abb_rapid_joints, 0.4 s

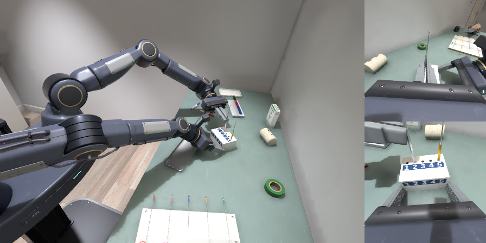R joints -47 105 18 25 99 -22 56, 556 435 817, 60 55 -58, 68 -74 0, 100. L joints 63 60 29 54 40 71 62, 575 494 909, 68 -69 -25, -71 -71 1, 4. Torso joints 508. Camera 607 -174 1355, -26 76 -59, 93 35 5
T_ROB_R: MoveAbsJ [-46.7,105.0,18.2,24.7,98.9,-22.3,56.1], vmax, fine, tool0;
T_ROB_R: g_MoveTo 99.8;
T_ROB_L: MoveAbsJ [63.3,60.2,28.6,54.2,39.8,71.2,62.1], vmax, fine, tool0;
T_ROB_L: g_MoveTo 4.3;
Set_torso [508.0];

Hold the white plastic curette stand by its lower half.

T_ROB_R: MoveAbsJ [-46.7,105.0,18.3,24.7,99.0,-22.3,55.9], vmax, fine, tool0;
T_ROB_R: g_MoveTo 91.0;
T_ROB_L: MoveAbsJ [63.2,61.3,28.4,53.5,39.7,71.2,61.6], vmax, fine, tool0;
T_ROB_L: g_MoveTo 0.0;
